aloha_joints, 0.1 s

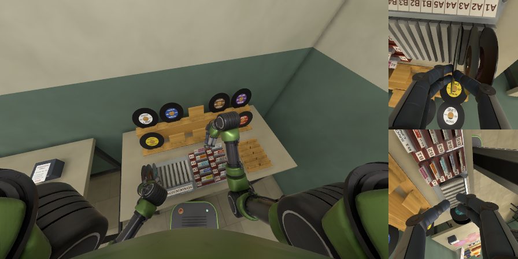R joints -12 5 126 10 -102 -160, 441 -79 324, -25 28 -93, -97 -8 24, 12, tips 0 -15 145, 12 14 147, -12 14 147. L joints -31 -42 131 -44 -96 -37, 284 232 179, 51 2 -86, -19 98 -10, 0, tips 0 7 145, 12 -7 146, -12 -7 146. Torso joints 823. Base. Camera 103 0 975, 56 -1 -83, -2 -100 0
[-0.549, -0.728, 2.291, -0.763, -1.671, -0.645, 0.00, 0.000, 0.007, 0.145, 0.012, -0.007, 0.146, -0.012, -0.007, 0.146, -0.208, 0.091, 2.192, 0.176, -1.778, -2.794, 0.09, 0.000, -0.015, 0.145, 0.012, 0.014, 0.147, -0.012, 0.014, 0.147, 0.823, 0.000, 0.000, 0.000]

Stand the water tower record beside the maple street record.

[-0.551, -0.728, 2.289, -0.761, -1.671, -0.644, 0.00, 0.000, -0.003, 0.140, 0.012, 0.001, 0.142, -0.012, 0.003, 0.141, -0.208, 0.091, 2.192, 0.176, -1.778, -2.794, 0.09, 0.000, -0.014, 0.145, 0.012, 0.013, 0.147, -0.012, 0.014, 0.147, 0.823, 0.000, 0.000, 0.000]
